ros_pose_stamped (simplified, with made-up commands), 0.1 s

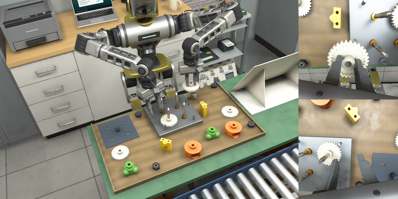R 523 -97 168, 17 7 -98, 36 -93 0, 37. L 403 120 157, 0 0 -100, -16 -99 0, 25. Base. Camera 1457 -288 1065, -74 14 -66, 26 96 -9
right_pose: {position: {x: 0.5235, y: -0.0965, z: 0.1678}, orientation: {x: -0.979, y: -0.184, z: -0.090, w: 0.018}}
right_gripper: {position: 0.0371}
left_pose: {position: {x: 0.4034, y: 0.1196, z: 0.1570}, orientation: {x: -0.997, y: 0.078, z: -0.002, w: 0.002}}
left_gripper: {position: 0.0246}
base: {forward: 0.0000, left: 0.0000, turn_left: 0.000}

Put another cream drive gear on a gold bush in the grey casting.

right_pose: {position: {x: 0.5389, y: -0.1435, z: 0.1549}, orientation: {x: -0.980, y: -0.184, z: -0.069, w: 0.013}}
left_pose: {position: {x: 0.4104, y: 0.0746, z: 0.1750}, orientation: {x: -0.997, y: 0.078, z: -0.002, w: 0.000}}
left_gripper: {position: 0.0142}
